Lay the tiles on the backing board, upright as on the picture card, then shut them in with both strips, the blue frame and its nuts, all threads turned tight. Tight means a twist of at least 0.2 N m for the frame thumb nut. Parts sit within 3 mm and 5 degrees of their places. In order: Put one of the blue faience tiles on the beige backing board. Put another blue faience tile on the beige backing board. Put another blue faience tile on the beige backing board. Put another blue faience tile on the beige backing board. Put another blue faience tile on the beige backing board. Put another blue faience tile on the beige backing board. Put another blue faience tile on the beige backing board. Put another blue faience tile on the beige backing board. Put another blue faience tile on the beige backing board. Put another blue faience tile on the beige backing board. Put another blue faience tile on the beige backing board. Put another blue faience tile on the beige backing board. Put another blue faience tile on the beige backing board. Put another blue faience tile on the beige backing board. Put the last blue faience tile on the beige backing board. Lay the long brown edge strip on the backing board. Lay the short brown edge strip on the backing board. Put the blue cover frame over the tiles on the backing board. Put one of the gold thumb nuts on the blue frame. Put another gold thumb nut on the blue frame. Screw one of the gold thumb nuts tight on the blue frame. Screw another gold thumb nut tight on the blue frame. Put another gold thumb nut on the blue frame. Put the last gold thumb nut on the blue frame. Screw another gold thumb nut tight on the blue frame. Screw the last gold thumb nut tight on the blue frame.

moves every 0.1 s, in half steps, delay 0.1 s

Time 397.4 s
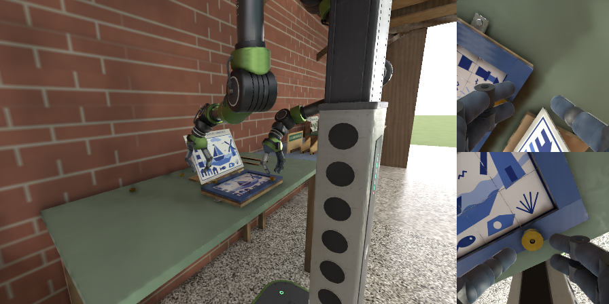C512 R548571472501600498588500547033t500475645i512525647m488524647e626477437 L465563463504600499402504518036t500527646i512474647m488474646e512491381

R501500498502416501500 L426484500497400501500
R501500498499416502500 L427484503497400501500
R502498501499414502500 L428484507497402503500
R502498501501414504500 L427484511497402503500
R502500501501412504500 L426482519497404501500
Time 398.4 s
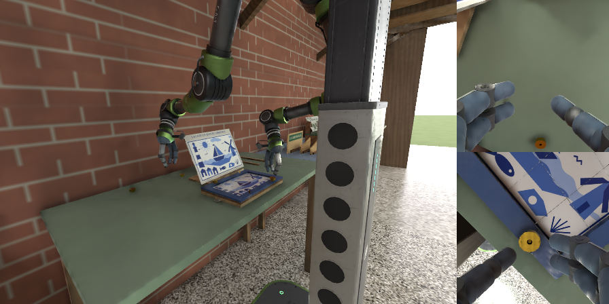C512 R548571473494600500470498595033t500475645i512525647m488524647e615485447 L431556470500600503481503402036t500527646i512474647m488474646e485481418

R531498572509414505500 L447464550510404501500
R539494591512416502500 L455456552510404501500
R545480604511418499500 L463448553509404499500
R549460612510418497500 L469444553508404496500
R549432616508418494500 L479440554506402496500
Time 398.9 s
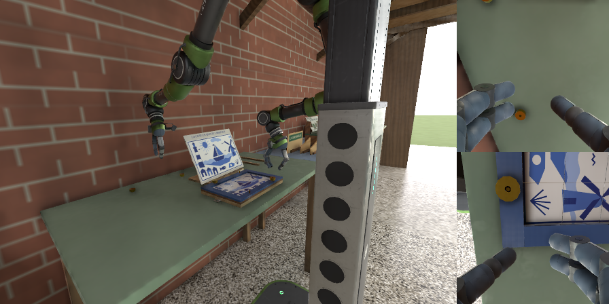C512 R555570490489599501417491555033t500475645i512525647m488524647e608486445 L419548482494599508554510417036t500527646i512474647m488474646e469466431

R549404618507418492500 L489440557504402495500
R549380618506420489500 L502444564503402492500
R549364618504422489500 L512448570501404492500
R548356613504424489500 L529458575500404494500
R546354607506424489500 L544468582497404495500
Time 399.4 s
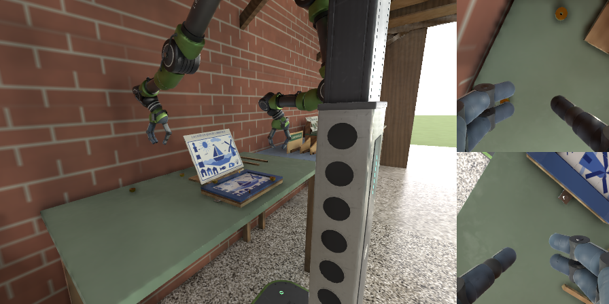C512 R566548517494600498400494494033t500474645i512525646m488524647e599488444 L416535497493600505598508479036t500527646i512474647m488474646e461456437

R541360590506432489500 L559480588498404493500
R535370571507442492500 L565486588501408492500
R527392545506456496500 L565492577503418492500
R517416525503468499500 L555496561503432492500
R510446508502480501500 L538498538504454495500
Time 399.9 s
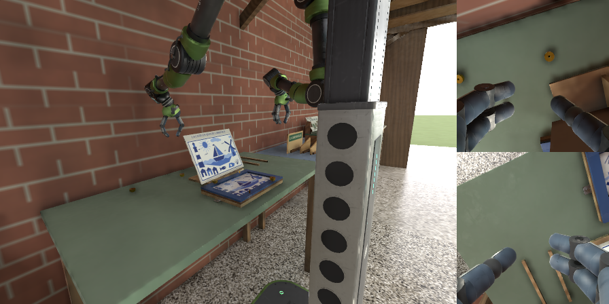C512 R575518536501600499416500447033t500474645i512525646m488524647e591490452 L429530517497600499586503550036t500527646i512474647m488474646e467457441

R506470500502488501500 L521500520503474497500
R503486497502494501500 L511500506
hold
hold
hold
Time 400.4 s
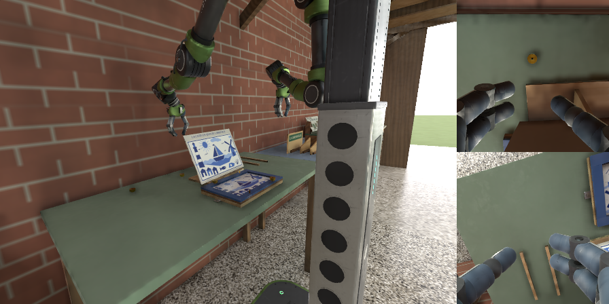C512 R576511537501600500421500438033t500474645i512525646m488524647e590491453 L434530522500600499573500568036t500527646i512474647m488474646e471460441

hold
hold
L499498496
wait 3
R499500496 L501500496
R499504496 L501504496
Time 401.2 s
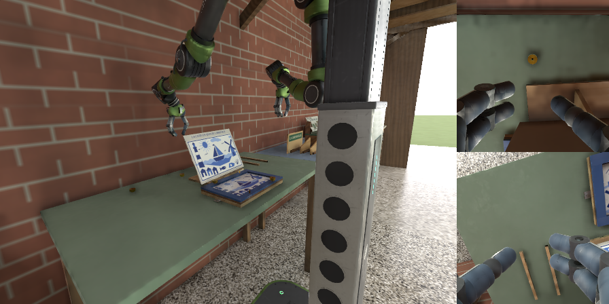C512 R576511537501600500421500438033t500474645i512525646m488524647e590491453 L434530522500600500574500568036t500527646i512474647m488474646e471460441

R501514498e499516504 L501514496e497514501
R501526498e498532506 L501526498e499528502
R501540498e498546506 L501538498e499542502
R501548498e499548502 L501548498e497544501
R501560498e501548498 L501558498e497544503
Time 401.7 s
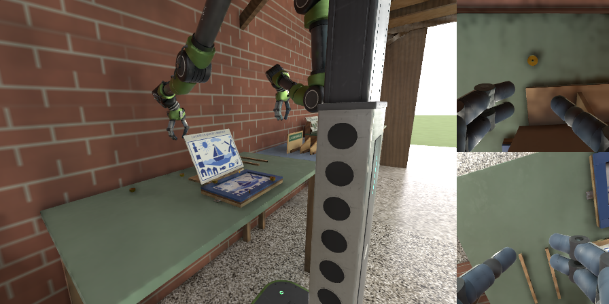C512 R576517537501600500421500438033t500474645i512525646m488524647e590495453 L434536522500600500573500568036t500527646i512474647m488474646e471464441

R501560498e501550498 L501558498e497544503
R501554496e500550500 L501552498e497546503
R501550496e499550502 L501552496e499548502
R501550496e499550502 L501550496e499548502
R501550498e499550504 L501550496e499548502
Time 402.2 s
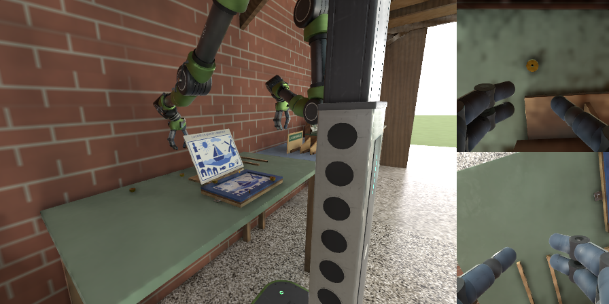C512 R576531537501600500421500438033t500474645i512525646m488524647e591509452 L434551522500600500573500568036t500527646i512474647m488474646e470478441

R501546498e499550504 L501546498e499548502
R501546498e499550504 L501546498e499548502
R501548498e499550504 L501546498e499548502
R501552498e499550502 L501550496e499548502
R501550498e499550502 L501550496e499548502
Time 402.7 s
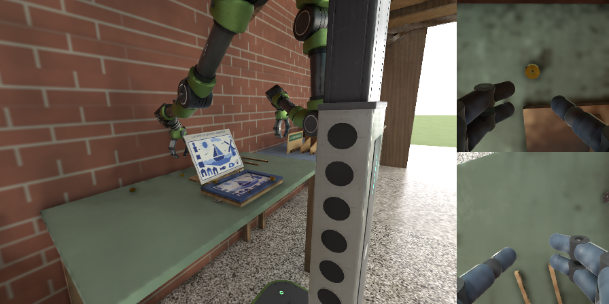C512 R576541537501600500421500438033t500474645i512525646m488524647e591518452 L434561522500600500573500568036t500527646i512474647m488474646e470487441

R501546496e499550504 L501548496e499548502
R501548496e499550504 L501548498e499548502
R501550498e499552504 L501548498e499548502
R501550498e499552504 L501548498e499548502
R501546498e498552506 L501546498e499550502
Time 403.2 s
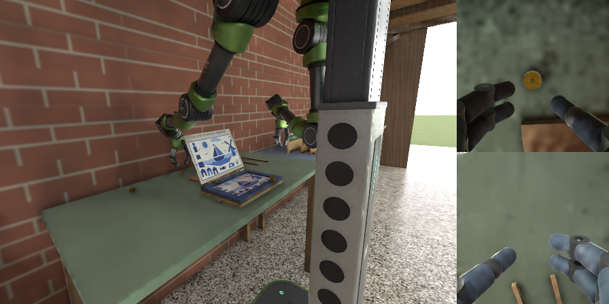C512 R576553537501600500421500438033t500474645i512525646m488524647e591530452 L434573522500600500573500568036t500527646i512474647m488474646e470499441

R501540498e497552508 L501540498e500552500
R501528498e497542508 L503530497e501542498
R501516498e498524506 Le500524500
L501504498
hold
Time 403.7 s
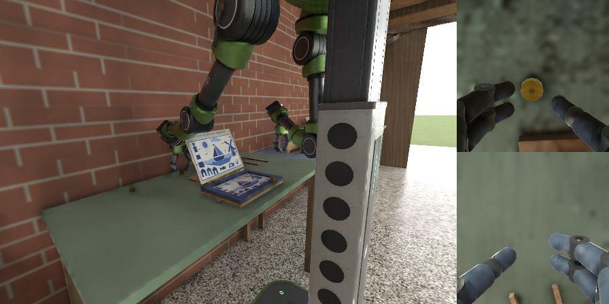C512 R576560537501600500421500438033t500474645i512525646m488524647e590541453 L434580522500600500574500568036t500527646i512474647m488474646e471510440

hold
hold
L501504498
L501510498
L501522498
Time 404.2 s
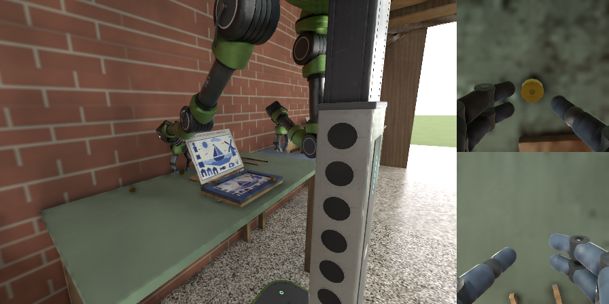C512 R576561537501600500421500438033t500474645i512525646m488524647e590541453 L434581522500600500574500568036t500527646i512474647m488474646e470510441

L501530498
L501528498
L501520498
hold
hold
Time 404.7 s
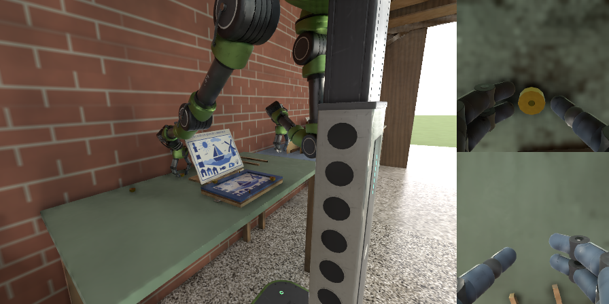C512 R576561537501600500421500438033t500474645i512525646m488524647e590541453 L434586522500600500574500568036t500527646i512474647m488474646e469507442

hold
Lt500496500i500504500m500504500
Lt500495500i500505500m500505500
Lt500495500i500505500
Lt500495500i500505500m500505500
Lt500496500i500505500m500505500
Lt500496499i500503499m500503499
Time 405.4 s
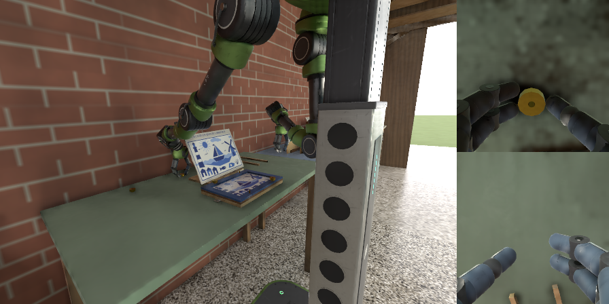C512 R576561537501600500421500438033t500474645i512525646m488524647e590541453 L434587522500600500574500568026t500521645i512479647m488479646e469507443

Lt500488495i500509497m500509497
Lt500485494i500511496m500510496
Lm500510497
Li500512496m500511496
hold
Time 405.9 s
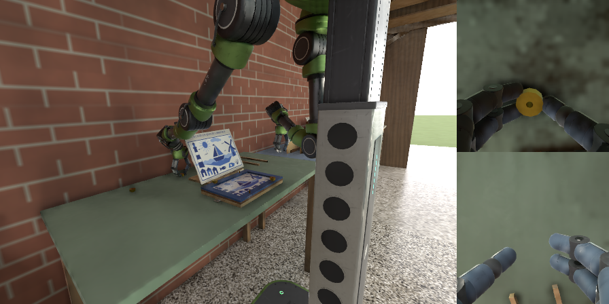C512 R576561537501600500421500438033t500474645i512525646m488524647e590541453 L434587522500600500574500568017t500516644i512482646m488483646e469507443

hold
L501488496
L501474496m500510497
L501450498
L501428498
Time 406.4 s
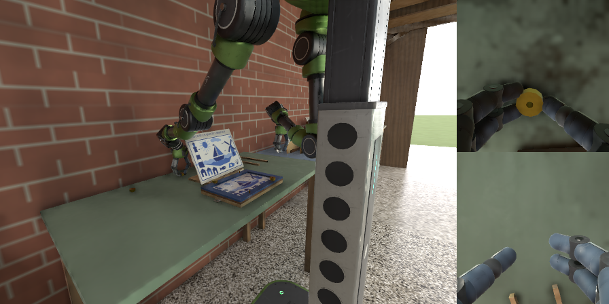C512 R576561537501600500421500438033t500474645i512525646m488524647e590541453 L434585522500600500574500568017t500516644i512482646m488483646e470508442

L504424499500498500500
L508426503t500489496i500511496
L516422510498498499500t500490496
L523408514499496497500
L532386519498492499500
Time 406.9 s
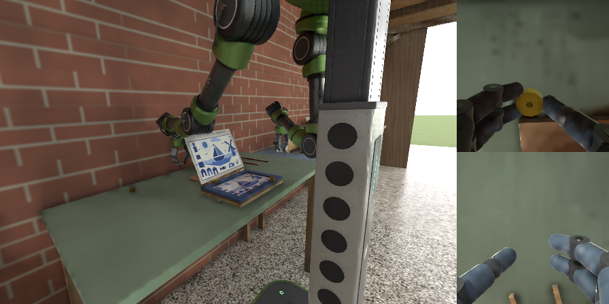C512 R576561537501600500421500438033t500474645i512525646m488524647e590541453 L435569523500600500573500569017t500516644i512482646m488483646e472511440

L540370518500490500500
L547362516500490500500
L554364510502490501500
L562368504502488501500
L572376499502486501500
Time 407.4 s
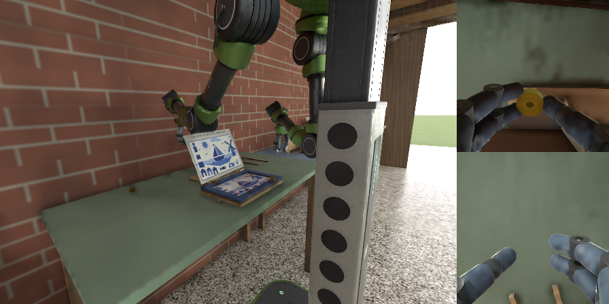C512 R576561537501600500421500438033t500474645i512525646m488524647e590541453 L444540527500600500568500574017t500517644i512482646m488483646e475510444

L584396490500486500500
L592422483500488500500
L600454473500490500500
L604480468500490500500
L605514464498488499500
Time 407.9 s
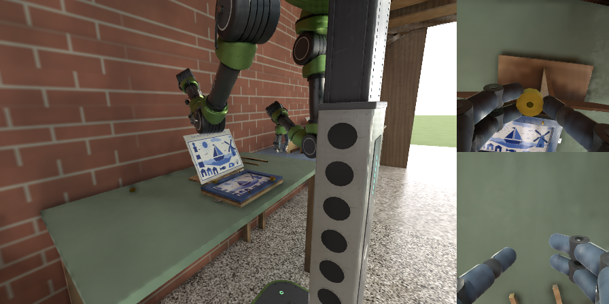C512 R576561537501600500421500438033t500474645i512525646m488524647e590541453 L463518525499600501560500580017t500517644i512482646m488483646e483512446

L603542463499488497500
L599572464499488497500
L593594464499486497500
L586610466499486497500
L579618466499488497500
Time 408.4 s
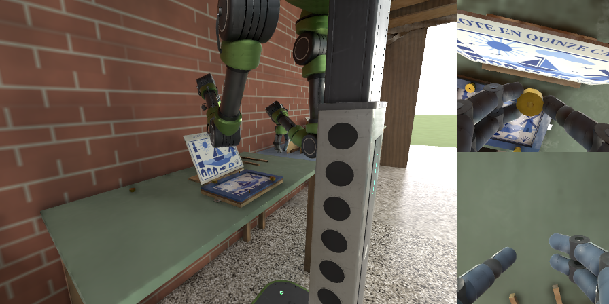C512 R576561537501600500421500438033t500474645i512525646m488524647e590541453 L487529517500600500552500586017t500517644i512482646m488483646e497525435

L574620464498488499500
L572622463498490499500
L568620462500490500500
L563614462502492501500
L553596467502494501500
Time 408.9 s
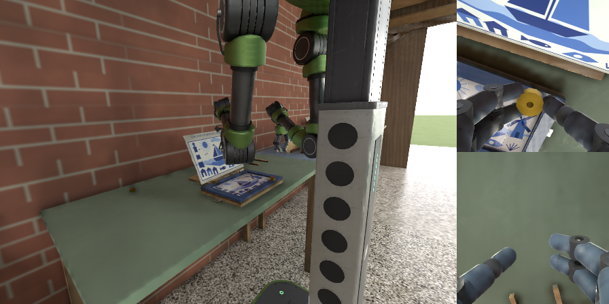C512 R576561537501600500421500438033t500474645i512525646m488524647e590541453 L506560509500600499543501590017t500517644i512482646m488483646e508537412

L540574476502496501500
L524550485
L511532491
L504516495
hold
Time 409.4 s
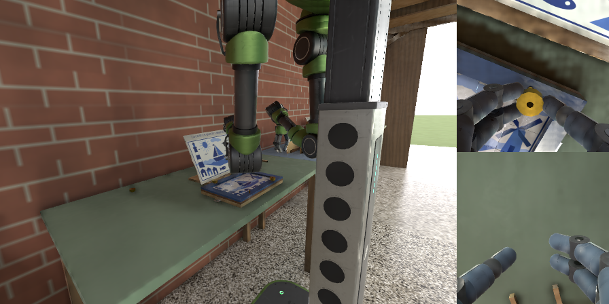C512 R576561537501600500421500438033t500474645i512525646m488524647e590541453 L512574505500600499541501591017t500517644i512482646m488483646e510539406

L501502498
hold
hold
hold
L499500496
L499502496
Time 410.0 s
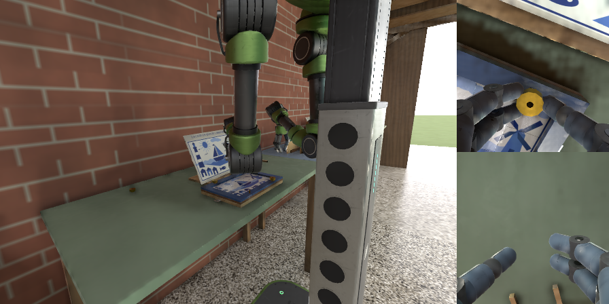C512 R576561537501600500421500438033t500474645i512525646m488524647e590541453 L512575505500600500541500591017t500517644i512482646m488483646e510539405

hold
L501502498
L501504498
L501504498
L501502498
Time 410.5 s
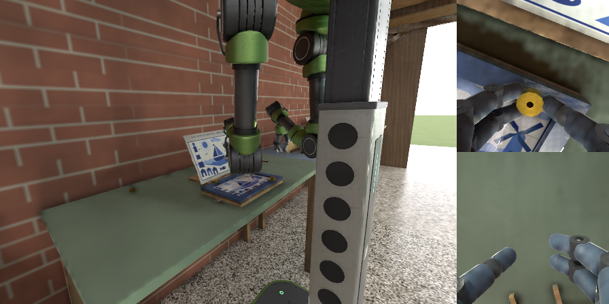C512 R576561537501600500421500438033t500474645i512525646m488524647e590541453 L512576505500600500541500591017t500517644i512482646m488483646e510539405

L499500497
L499500497
L499500496
hold
L501500496
L501502498
L501504498
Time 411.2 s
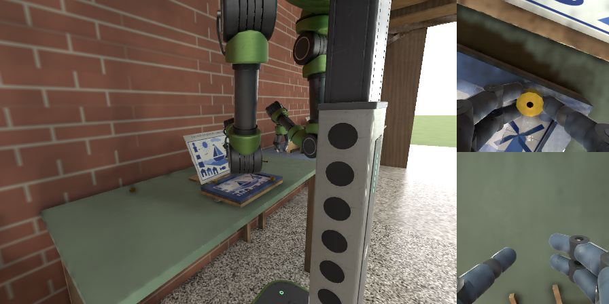C512 R576561537501600500421500438033t500474645i512525646m488524647e590541453 L512577505500600500541500591017t500517644i512482646m488483646e510539404

L501506498t500490497i500511496m500511496
L501506498500506500500
L501506498500544500500
L501502496500586500500
L503500497500614500500t500490497i500510497m500508497
